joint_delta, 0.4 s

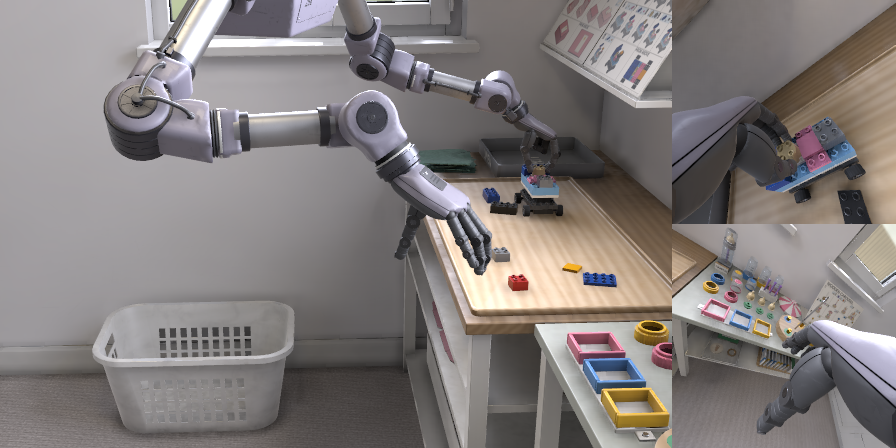R joints -24 51 126 27 -58 32, 397 -406 255, 0 0 -100, 100 0 0, 96, tips 15 -12 123, 26 105 124, 5 106 125, -16 106 122, -40 102 103. L joints -3 40 75 31 -39 18, 442 594 111, 2 -1 -100, -93 -37 -1, 24, tips 14 -27 124, 22 -66 125, 5 -65 125, -12 -43 56, -28 -40 51. Torso joints 736. Base. Camera 623 -1585 732, -29 90 -34, 95 31 -1

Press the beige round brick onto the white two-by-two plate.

Rt500500500 L501500500501499499503t500502501i500498500m500498500r500500500l500500500
